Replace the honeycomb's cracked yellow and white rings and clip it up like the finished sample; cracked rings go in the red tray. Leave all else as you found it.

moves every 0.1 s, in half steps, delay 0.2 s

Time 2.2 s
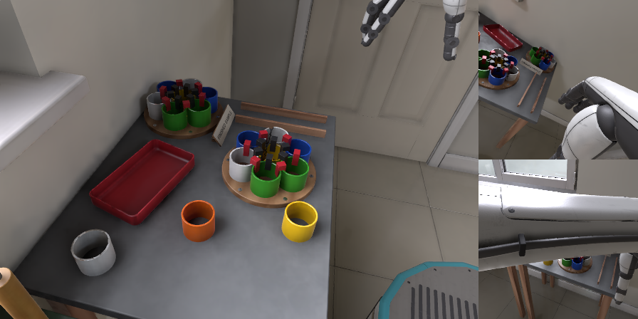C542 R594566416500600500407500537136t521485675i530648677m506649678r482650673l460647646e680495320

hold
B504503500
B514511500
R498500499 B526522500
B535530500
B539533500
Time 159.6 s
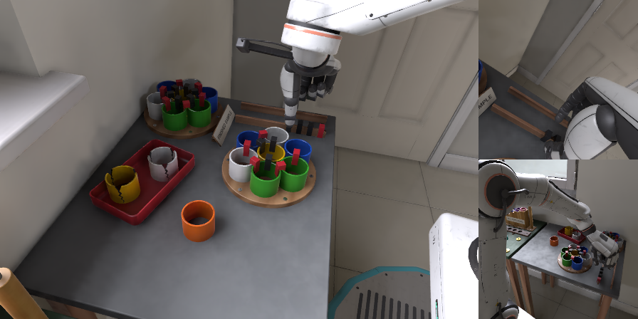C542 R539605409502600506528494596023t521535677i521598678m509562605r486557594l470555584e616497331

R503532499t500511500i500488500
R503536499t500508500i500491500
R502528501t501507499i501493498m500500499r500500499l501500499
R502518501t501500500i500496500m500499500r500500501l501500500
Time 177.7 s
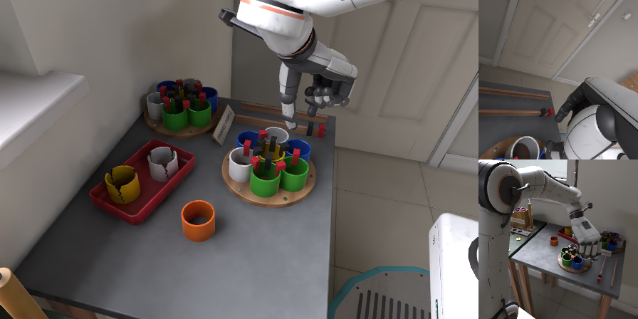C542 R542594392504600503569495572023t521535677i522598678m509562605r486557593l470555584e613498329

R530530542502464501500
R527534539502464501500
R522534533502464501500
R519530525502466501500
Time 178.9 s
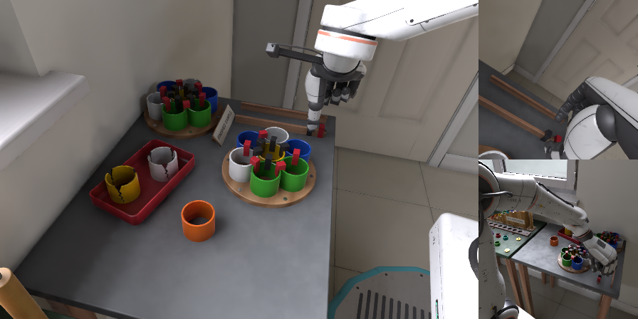C542 R551608406502600506528494596022t521536677i521597678m509562605r486557593l470556584e624496327

R500520500t501510498i501490497m500500497r500500498l500500498
R500512500t500502500i500497500m499500500r500500501l500500501
Rt500501501i500499501r500500501l500500501
Rt500500501i500501501m500500502
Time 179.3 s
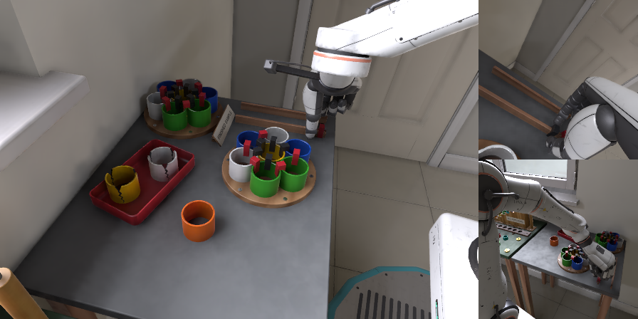C542 R551613406502600506528494596006t522547675i522586677m509562604r486557592l470556583e622496328

Rt501507498i501493498m500500499r500500498l500500499
Rt500501500i500498500m500500501r499500500l501500500
Rt500503501i500498501
Rt500505499i500496499m500500499r500500499l501500499
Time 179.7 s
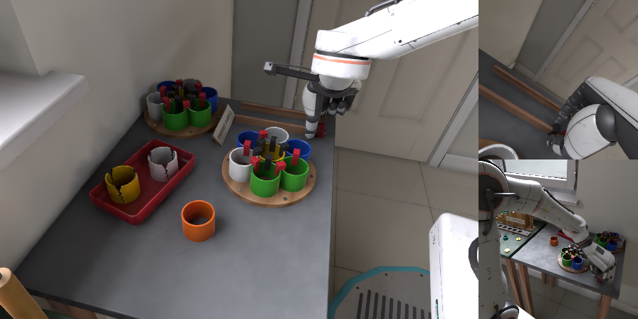C542 R551614406502600506528494596001t522549676i523583677m509562605r486557593l469555584e622496328

Rt501516495i502485495m500500495r500500496l500500496
Rt502523491i504478491l501500496
Rt502522492m500500495r500500496l501501496
Rm500500496r500500496l501501496
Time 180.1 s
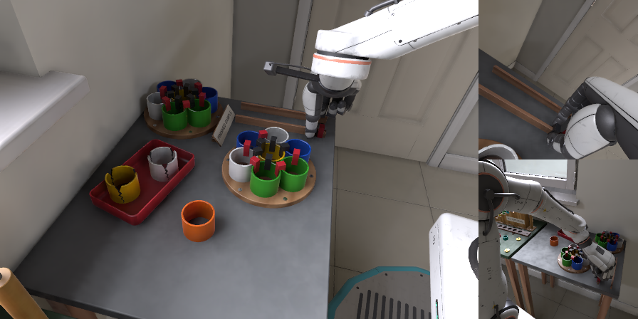C542 R551614406502600506528494596000t522551676i523582678m509562603r486557591l470556582e622496328

Rm500500496r500501496
R502494501m500500496r500501496l500501497
R502482501m500500496r500501496l500501497
R500462500500496500500m500500496r500501496l500501497
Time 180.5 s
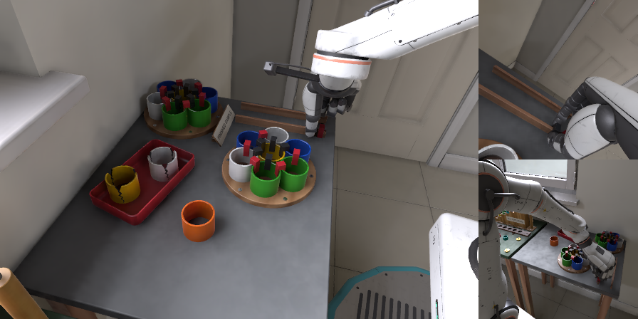C542 R551614406502600506528494596000t522551676i524582677m509562597r486557586l470557577e622496328

R500442500500486500500m500500496r500501496l500501497
R498440493500476500500m500500496l500501497
R492454480500470500500m500501496r499502498l500501498
R482466466500466500500
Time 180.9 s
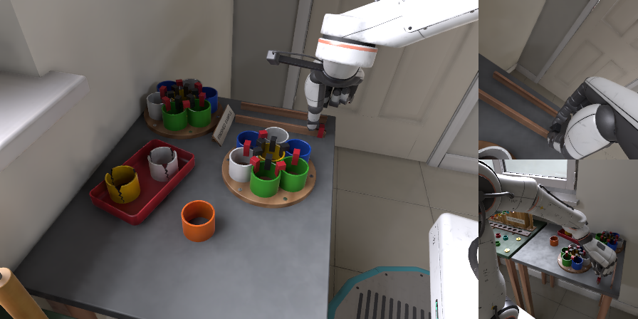C542 R551605406501600506522494597000t522551676i524582677m509562593r486558581l469558574e630495324

R475468456500464500500
R471468448499462502500m500501499r500502499
R470474445497464501500
R469482443497464501500
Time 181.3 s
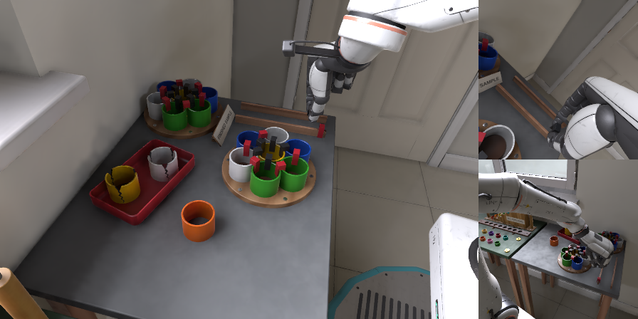C542 R547597398500600507496493600000t522551676i524582677m509563589r486560580l469559572e640495319

R467492442497464501500
R468496440497462501500
R468500440497462501500
R467500442499464502500
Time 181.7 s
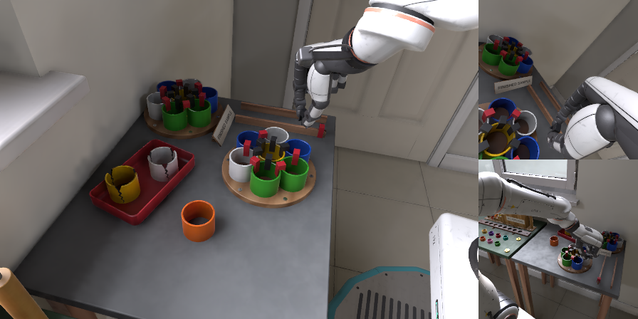C542 R539594386499600506469494595000t522551676i524582677m509564589r486561579l469559572e647496317

R466500440497464501500
R470506445497464501500
R478516459497464501500
R488518475497472501500
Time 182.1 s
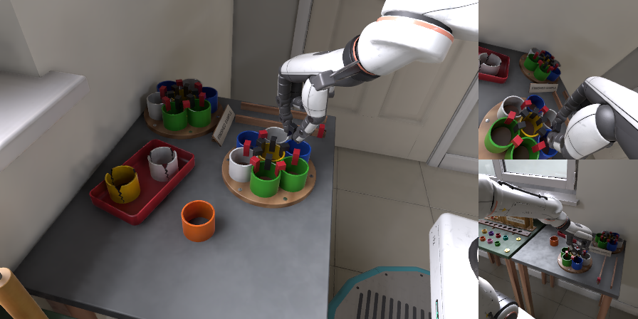C542 R532594371497600506441493581000t522551676i524582677m509564589r486561579l469559572e650497317

R494508492
R498502499
Rt503521493
hold
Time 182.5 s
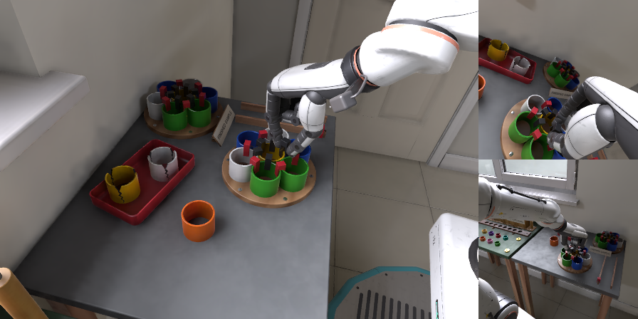C542 R530596368496600505432494573000t522552676i524582677m509564589r486561579l469559572e650497316

hold
hold
R502504501
R502508501
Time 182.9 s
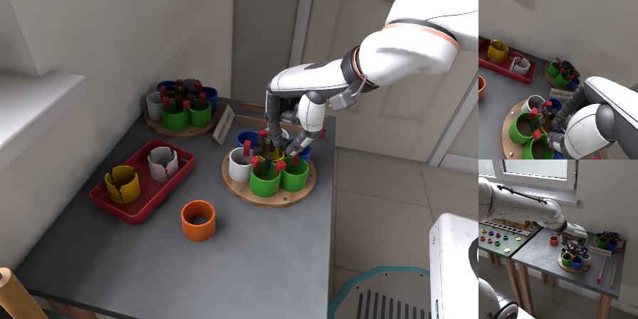C542 R530596368496600505432494573000t522551676i524582677m509564589r486561579l469559572e650497316

R502512501500498500500
R502512501
R502512501
R499512502
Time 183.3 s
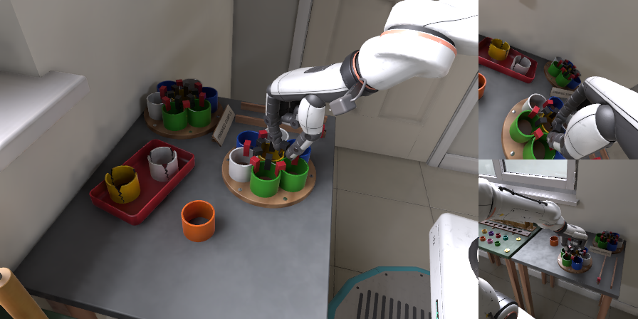C542 R530599368496600505431494572000t522551676i524582677m509564589r486561579l469559572e650497316

R499510502
R500510500
R502510501
R502510501
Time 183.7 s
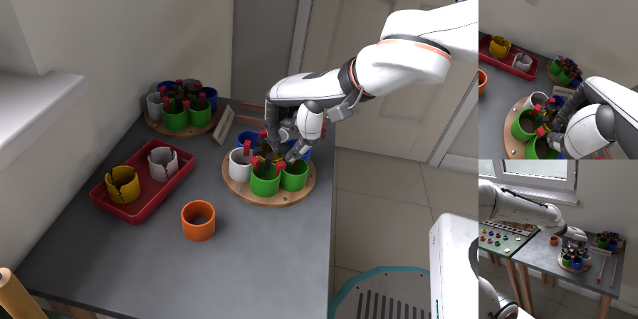C542 R530601368496600505431494572000t522551676i524582677m509564589r486561579l469559572e648496317

R502514501
R502516501
R502516501
R502516501
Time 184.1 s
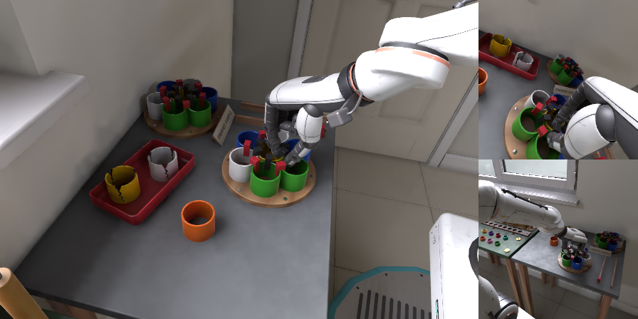C542 R530603368496600505431494572000t522551676i524582677m509564589r486561579l469559572e648496317

R502518501
R502518501
R502516501
R502516501
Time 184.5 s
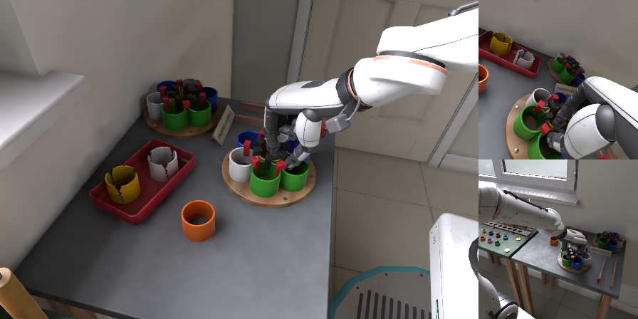C542 R530605368495600505431493572000t522551676i524582677m509564589r486561579l469559572e646496318

R500500500500500500500t504522493
Rt502522492
hold
hold
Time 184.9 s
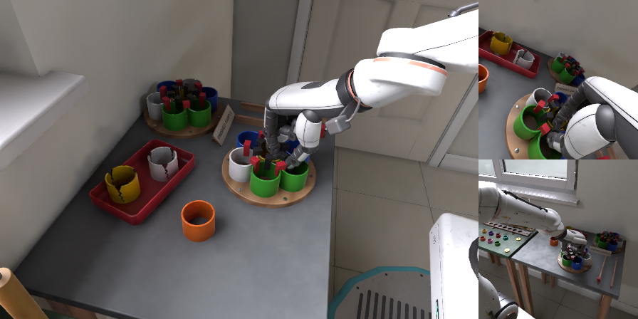C542 R530605368495600505431493572000t522551676i524582677m509564589r486561579l469559572e647496317

hold
hold
Rt502520493
Rt501510497i501491497
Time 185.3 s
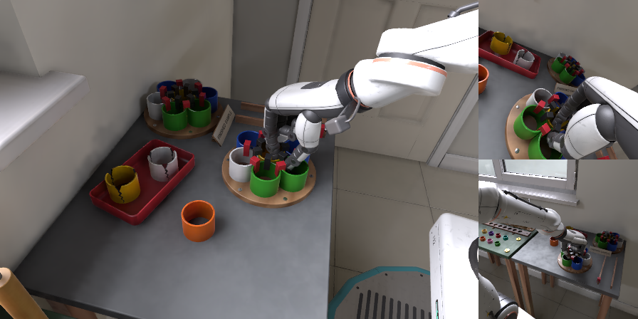C542 R529605368495600505431493572001t522551676i524582677m509564589r486561579l469559572e647496317

R502502501t500499500i500501500
hold
Rt500498500i500501500
Rt500498500i500501500
Ri500501500
Ri500501500
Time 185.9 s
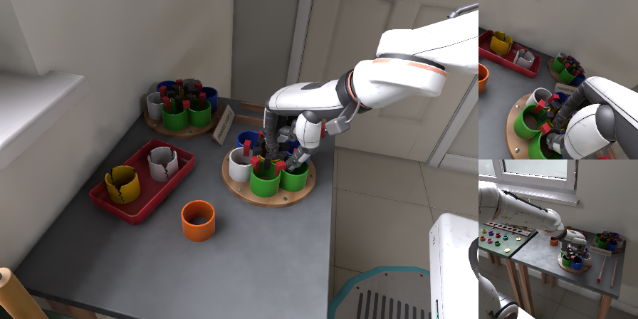C542 R530605368495600505431493572004t522549676i523584678m509564589r486561579l469559572e647496317

hold
R502492501t500496500i499504500m500500503r500499502l500499502
R500484500498500499500t500498500i499501500m500495506r500495505l501496504
R499464502498506499500t500493500i498507500m500499508r500497508l501497507
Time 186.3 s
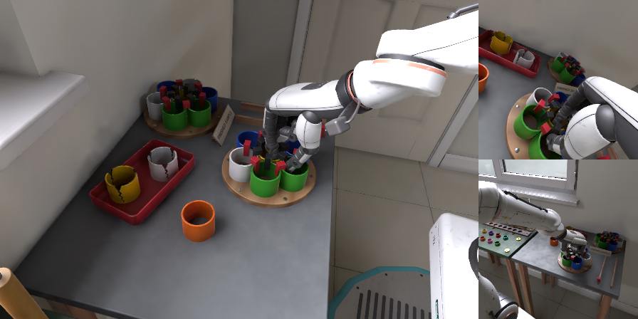C542 R530604368495600505431494572007t522546676i523587678m509564590r486560581l469558573e647496317

R499444502500516500500t500490500i499510500m500499511r500499505l501499504
R508446509500524500500r500500504l501500503
R519470524501532498500m500500507r500500503l501500502
R531490540501536498500
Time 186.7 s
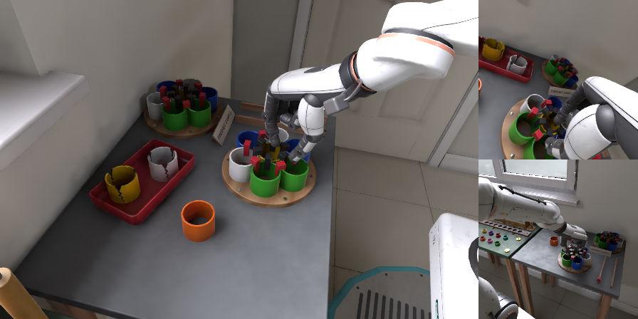C542 R530595369496600504439494579020t521537676i522596678m509562601r486558587l469556579e650497317

R539498552501536498500i499501500m500500503r500500503l500500502
R542500557501536498500r500500503l500500502
R543500559501538498500r500500503l500500503
R543502559503538499500r500500503
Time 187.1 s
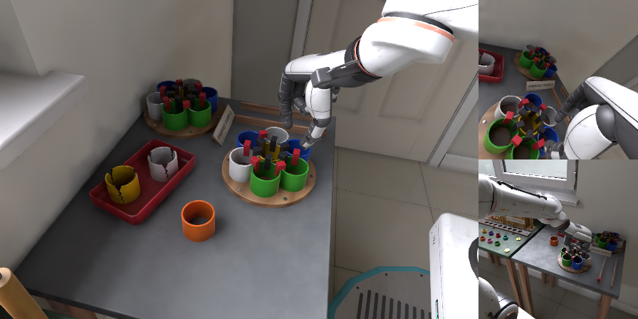C542 R539594380497600505465495594023t521536676i521598678m509562605r486557591l469555582e649497316

R546502558503538499500l501500502
R546510556503538499500
R542518557503536499500
R539530553501536498500l500500501
